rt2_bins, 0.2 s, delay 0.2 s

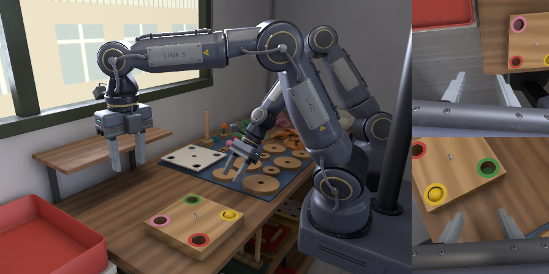R 428 101 108, 24 52 -82, 91 -41 0, 57. L 433 520 309, 0 0 -100, -18 -98 0, 50. Base. Camera -85 923 591, 57 -75 -34, -80 -60 0

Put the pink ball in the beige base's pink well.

0 150 96 131 128 126 122 122 128 128 128 128 128 128 140 128 128 128
